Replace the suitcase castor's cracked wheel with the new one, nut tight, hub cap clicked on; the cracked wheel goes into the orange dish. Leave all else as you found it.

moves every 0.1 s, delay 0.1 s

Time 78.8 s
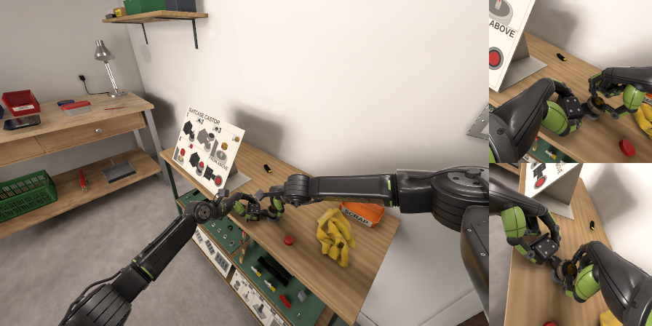C534 R530631371501600500489500599011t517529606i518567608m506544568r491540561l479540555e592552308 L512634374582557495492502400045t516483624i523423625m507423625r490457556l478459551e432611286

R499499500500557500500m500500503r500500502l500500502
R499499499500557500500t500499500m500500504r500500503l500499502
R498499499499557499500m500500504l500499503
R498500499499556499500t500502501i500497500m500500504r499500504l500499503
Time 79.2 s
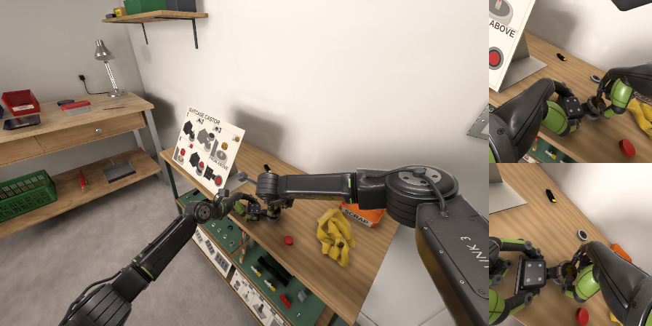C534 R530631372500600500572500569011t517528606i518567608m506543571r491540563l479540557e571558315 L512634374582557494492502400045t516483624i523423625m507423625r490457556l478459551e432611286

R498500498499552499500t501508498i501492497m500500501r499500501l500500501
R499499498500548500500t500504500i500496500m500500501r500500502l500500501
R500499498500522500500t501509496i502491496m500500499r500500499l501500499
R501499499500485499500t502516492i503485492m500500497r500500497l501500497
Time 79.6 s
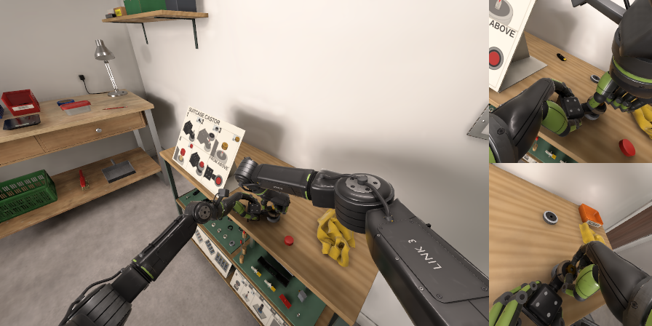C534 R529631371500600501600500505007t518531606i518564608m506543574r490540565l478539559e554563315 L512634374582557494492502400045t516483624i523423625m507423625r490457556l478459551e432611286

R502499500500460500500t502517491i503483490
R502498501500449500500m500500497r500500497
R502498501501445500500t501514493i501485492m500500497r500500497l501501498
R501498502501444500500t502512494i495488493m500500497l501501498
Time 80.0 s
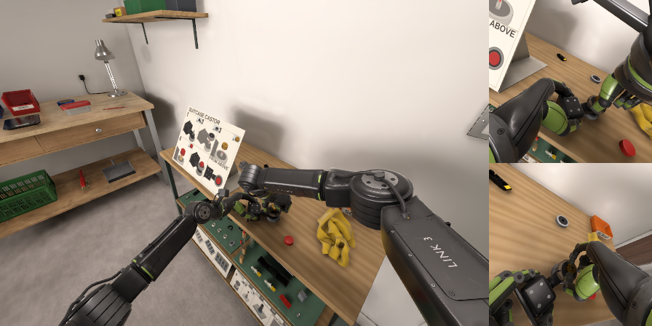C534 R529631371501600500580500559004t516533606i526561607m506543570r490540562l479539556e572557315 L512634374582557495492502400045t516482624i523422625m507423625r490457556l478459551e432611286

R501498501500443500500t504509496i494491495m500500497r500500497l500501498
R501499500500443500500t503507497i497492496m500500497r500501497l500500498
R501499500501444501500t501504498i501495498m500500499r500500499l500500499 Lt500447475i498529491m498528489
R500499499501448501500t498501499i501498499m500500501r500500501l500500501e530492486
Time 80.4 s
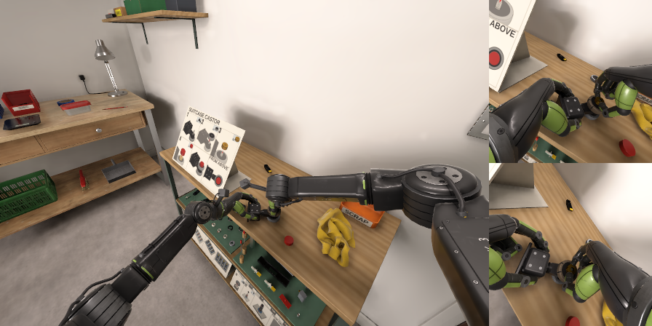C534 R530631371501600499521501598005t519533606i518562608m506543567r490540559l479540554e586554311 L512634374582557495492502400045t516483624i523423625m507423625r490457556l478459551e432611286

R499499499501453500500t498499500i502501500m500500502e514481492
R499499499501483500500t498496501i501503500e505493497
R500499500501519501500e498514502
R500499500500541501500t499497500i501501500
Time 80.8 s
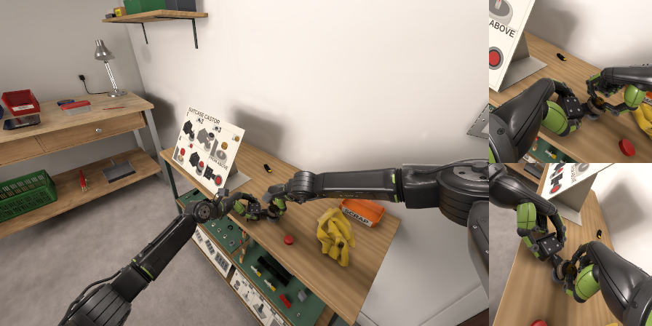C534 R530630371501600500465500594008t517531606i519565608m506543568r490540560l478540554e594549307 L512633374582557494492501400045t515483624i525423625m507423625r490457556l478459551e432611286

R499499500500551500500
R498498500500555500500i501500500
R498499500500556500500i499500500m500500502r500500502l500500502
R499500499499557499500t501500500i498500500m500500504r500501503l501499503
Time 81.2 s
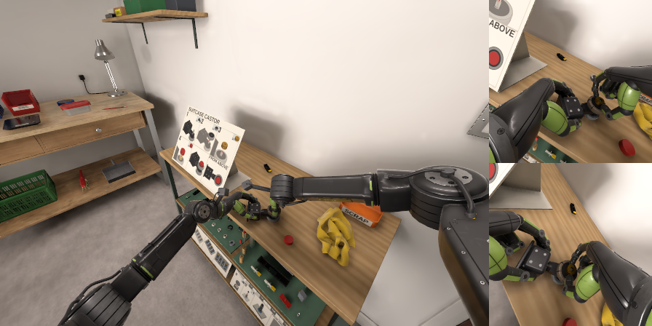C534 R529630372500600500533500594011t516528606i520566608m506543568r490540560l478540555e585554312 L512633374582557494492501400045t515483624i525423625m507423625r490457556l478459551e432611287

R499500499499557499500t501499500m500500505r500500504l501499504
R498499499499555499500t501501500i498498499m500500504r500500504l500499503
R498499498499550499500t502509497i501491496m500500501r500500501l500500501
R499500498499544500500t501504500i500498499m500500501r500500502l500500501
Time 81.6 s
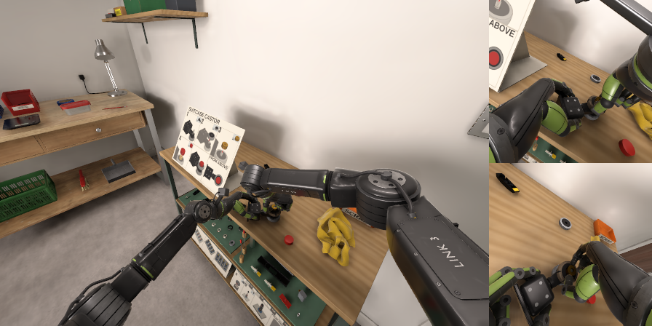C534 R529630372500600500592500540011t517528606i518566608m506543573r490540564l479539558e564560316 L512633374582557494492501400045t515483624i525423625m507423625r490457556l478459551e432611286

R500500499500514500500t501510496i502490496m500500499r500500499l500500499
R500499500500478500500t502517492i503484491m500500497r500500497l500500497
R502499500500456500500t502518490i503482489l501500497
R502499500501448500500i504481490m500500497r500500497
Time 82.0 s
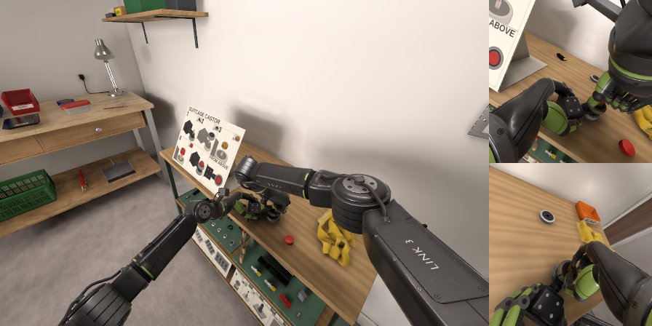C534 R529630371500600500598500520006t518532606i518563607m506543572r490540564l478539558e559562316 L513633374582557494492501400045t515483624i525423625m507423625r490457556l478459551e432611286

R502499501501445500500t502516492i503483491m500500497r500500497l501501498
R501499501500444500500t501514493i501485492m500500497l501501498
R501500500500444500500t501512494i503488493m500500497r499500497l500500498
R501500500500443500500t500509495i502490495m500500497r499500497l500500498
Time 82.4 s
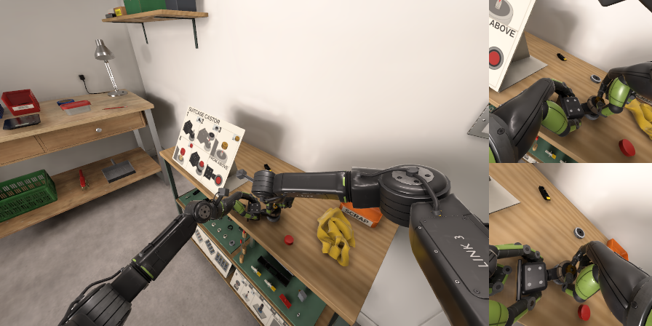C534 R530630372500600500555500583006t518532606i518563608m506543568r491540560l479540555e578555314 L512633374582557494492501400045t515482624i525423625m507423625r490457556l478459551e432611287

R500500500501446500500t500505498i501494498m500500499r500500499l500500499
R500500500501452500500t500501500i500499500m500500501r501500501l500500501
R500500499500457501500t500498500i499502500m500500502e517491491
R500500500500470501500t500496500i500503500
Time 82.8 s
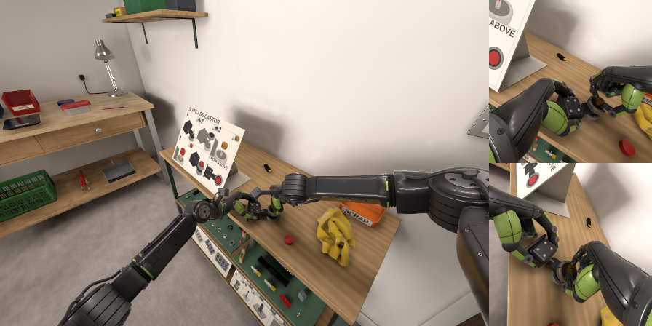C534 R530630372501600500481500598006t518532606i518563608m506543566r491540559l479540553e593553308 L512633374582557494492501400045t515483624i525423625m507423625r490457556l478459551e432611286

R500499500501487501500
Rt500498500
R500499500500499500500
hold
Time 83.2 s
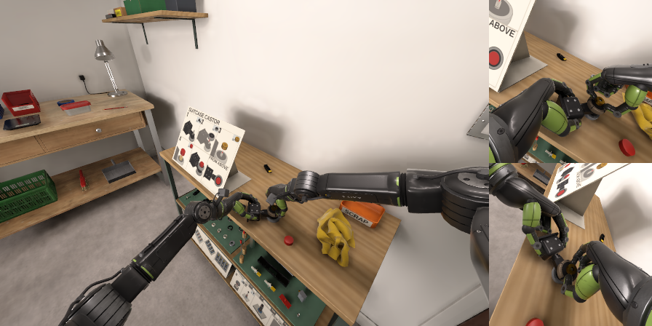C534 R530631371500600500455500590011t518528606i518566608m506543568r491540560l479540554e596551306 L512634374582557494492501400045t515483624i525423625m507423625r490457556l478459551e432611286

Ri499500499
R499499500500501500500
R499500499500512500500
R500500499500529500500m500500501r500500501l501500501e492509505
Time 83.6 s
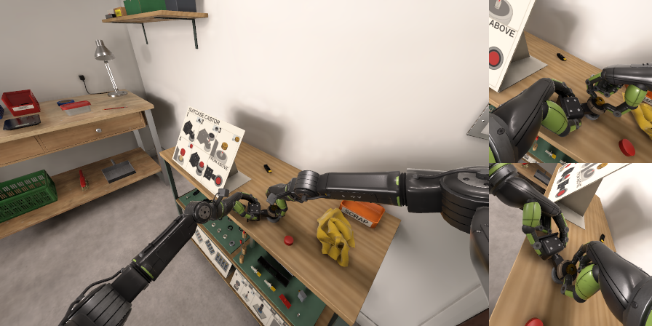C534 R530631372500600500455500589011t518528606i517566607m506543568r491540560l479540554e596551306 L512634374582557494492501400045t515483624i525423625m507423625r490457556l478459551e432611286

R500499499500542500500m500500503r499500502l500500502
R499499500500550500500m500500504
R498498500500554500500t499499500m500500504r499500502l500500503
R498499499500556499500m500500503r500500502l500499502
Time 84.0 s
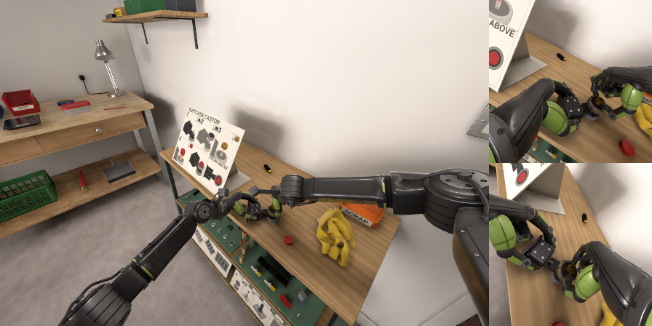C534 R530631372500600500509500600011t518528606i517566607m506543570r490540561l479540556e590554309 L512633374582557494492501400045t515483624i525423625m507423625r490457556l478459551e432611286

R499499498499557499500m500500502r500500502l500499502
R499500498499557499500i500500501r500500502l500500502
R499499498499556499500t500505501i500496501m500500501r500500503
R498500498499552499500t500508498i501493498m500500499r500500501l501500500
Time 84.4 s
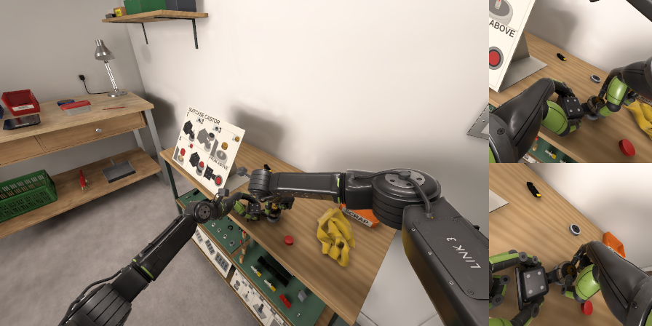C534 R530630372500600501580500561012t517527606i517566607m506543573r490540564l478539558e571559315 L512633374582557494492501400045t515483624i525423625m507423625r490457556l478459551e432611286

R498500498499548500500t500504500i500496500m500500501r500500501l500500501
R500500498500520500500t501507497i501492496m500500499r500500499l500500499
R501499499500482500500t502513493i503486492m500500497r500500497l500500497
R502499500500457500500t502515492i503483490
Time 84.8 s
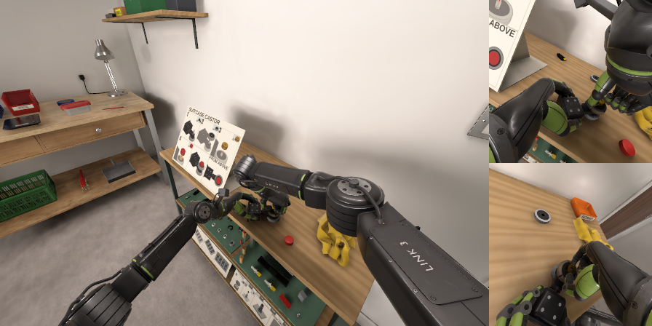C534 R529630371500600500600500505006t517532606i518563608m507543573r490540565l478539559e555564315 L513633374582557494492501400045t515483624i525423625m507423625r490457556l478459551e432611286

R502499500500448500500i503484491m500500497r500500497l501501497
R501498501500445500500t501513494i499486493m500500497r500500497l501501498
R500498501501444500500t503511496i492490495m500500497l501501498
R501498500501444500500t505508497i493492496m500500497r500500497l500501498
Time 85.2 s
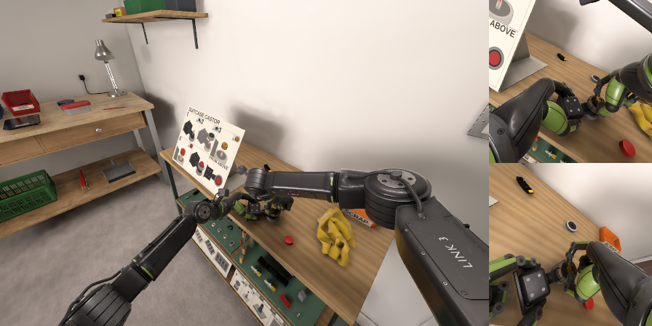C534 R529630371500600500565500576004t515533606i522561607m507543569r490540561l479540555e578556314 L512633374582557495492501400045t515483624i525423625m507423625r490457556l478459551e432611286

R502499499500444500500t504506498i501493497m500500497l500500498
R501499500500445500500t501503498i501496498m500500499l500500499
R500500499500449501500t498501499i500499499m500500501r500500501l500500501e528490486
R499500499500456501500t497498500i499501500m500500502e514481492
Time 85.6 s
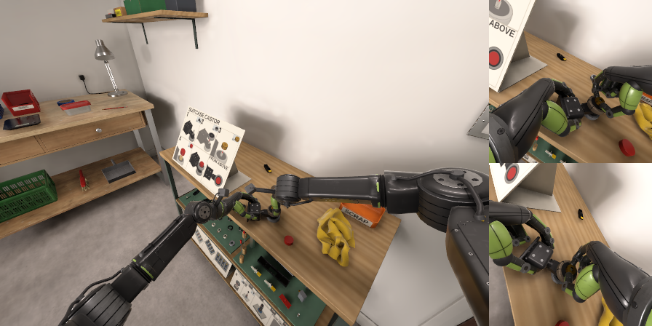C534 R530630371501600499498501600005t519532606i518562608m507543566r490540559l479540553e591554309 L512633374582557494492501400045t515483624i525423625m507423625r490457556l478459551e432611286

R499500499501487501500t497496500i499502499e504496498
R500499500501522501500t499495501i500502499e498515502
R500500500500543501500t500497500
R500499500500552500500t500499500 Lt502447475
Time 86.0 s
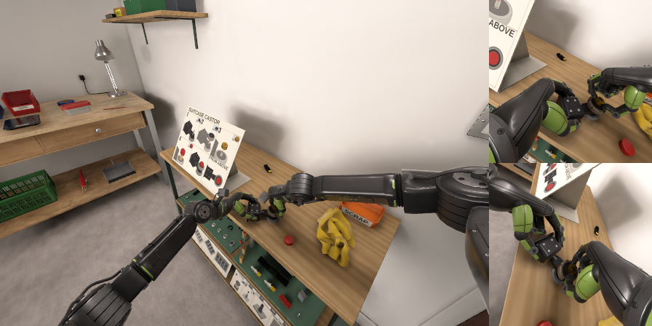C534 R530630371500600500486500599011t516528606i517566608m507543568r490540560l478541554e593554308 L512633374582557494492501400045t515483624i525423625m507423625r490457556l478459551e432611287

R498499500500556500500
R498499500500557499500m500500503r500500502l501499502
R499499499499557499500t501500500m500500505l501498503
R499499499499557499500m500500505l500499504
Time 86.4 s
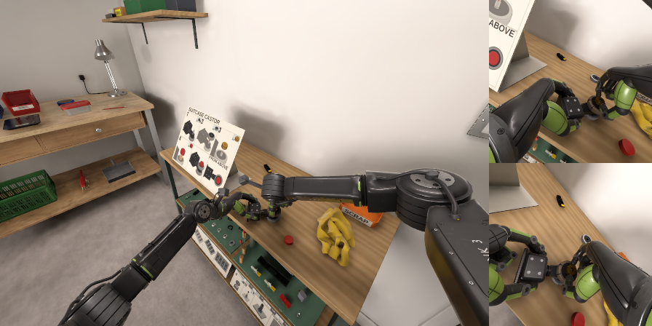C534 R530630371500600501553500585012t516528606i517566607m507543568r490540560l479540555e580557313 L512633374582557494492501400045t515483624i525423625m507423625r490457556l478459551e432611287

R498500498499556500500t501502500i500498500m500500504r500500504l500500503
R498500498499552500500t502511496i502490496m500501500r500500502l500500501
R499500498499542499500t501504499i501497499m500500501r500500503l500500501
R500500499500507499500t501513495i502489495m500500498r499501499l500500499
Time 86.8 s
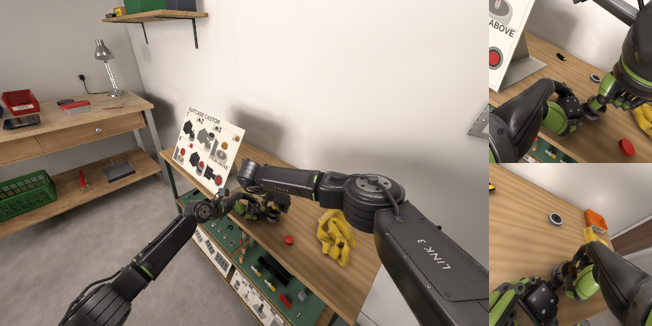C534 R529630371500600500598500520008t517530606i518564607m507543573r491540564l479539559e559563316 L512633374582557494492501400045t515483624i525423625m507423625r490457556l478459551e432611286

R501499500500472500500t502519490i503483490m500500497r500500497l501500497
R502499500500452500500i503482490m500500497
R502499500500446500500t502519490i503481489m500500497r500500497l501501497
R502499501500444500500t502517491i502483490m500500497r500500497l501501498
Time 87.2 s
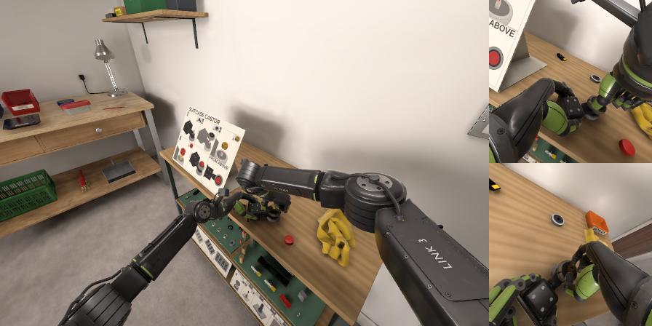C534 R529630371501600500591499542006t517533606i519563607m507543570r490540562l479539556e565561316 L512633374582557494492502400045t516482624i525422625m507423625r490457556l478459551e432611286

R501499501501444500500t502515492i501485492m500500497l500500498
R501500501501444501500t502513493i499487493m500500497r500501497l500500498
R500500500500443501500t502510495i499489494m500500497r500500498
R500500500500446500500t501505498i501495498m500500499r500500499
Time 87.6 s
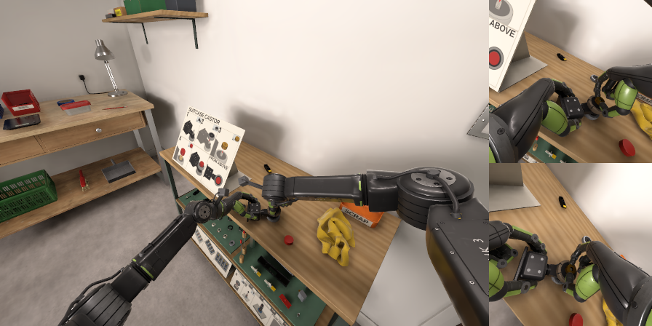C534 R530630372500600500521500598006t517533606i518563607m507543567r490540559l479540553e589555310 L512633374582557494492501400045t516483624i525423625m507423625r490457556l478459551e432611287

R500500499500450500500t499500500i503500500m500500502r500500502l500500501e522488489 Le502502498
R499500499500466501500t499497501i503502500r500500502e509485495
R499500499500502501500i501502500
R499500499500532500500
